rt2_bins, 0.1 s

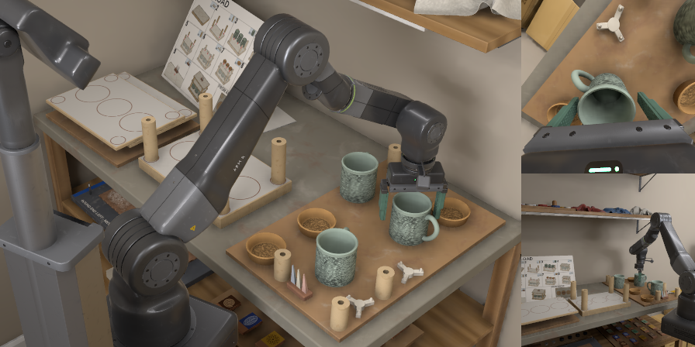R 568 -324 74, 0 0 -100, -51 86 0, 106. Base. Camera -771 -671 1142, 72 38 -58, 47 -88 1

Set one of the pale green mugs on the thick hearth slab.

0 128 128 128 128 128 128 101 128 128 128
